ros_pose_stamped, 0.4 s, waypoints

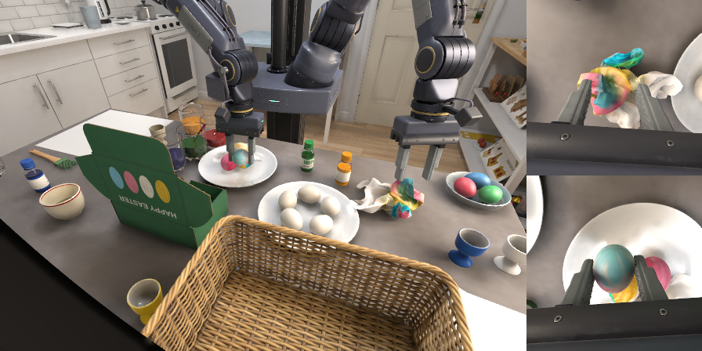R 455 71 75, 7 1 -100, 12 -99 0, 43. L 441 473 118, 16 7 -98, 42 -91 0, 50. Base. Camera 988 353 454, -75 -31 -59, -38 93 -1
right_pose: {position: {x: 0.4549, y: 0.0708, z: 0.0748}, orientation: {x: -0.998, y: -0.059, z: -0.037, w: 0.001}}
right_gripper: {position: 0.0430}
left_pose: {position: {x: 0.4410, y: 0.4726, z: 0.1179}, orientation: {x: -0.973, y: -0.213, z: -0.085, w: 0.017}}
left_gripper: {position: 0.0496}
base: {forward: 0.0000, left: 0.0000, turn_left: 0.000}

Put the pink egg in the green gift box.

right_pose: {position: {x: 0.5154, y: -0.0102, z: 0.1244}, orientation: {x: -0.996, y: -0.015, z: -0.089, w: 0.000}}
right_gripper: {position: 0.0396}
left_pose: {position: {x: 0.4431, y: 0.4360, z: 0.1861}, orientation: {x: -0.978, y: -0.195, z: -0.079, w: 0.016}}
left_gripper: {position: 0.0504}
base: {forward: 0.0001, left: 0.0000, turn_left: 0.000}
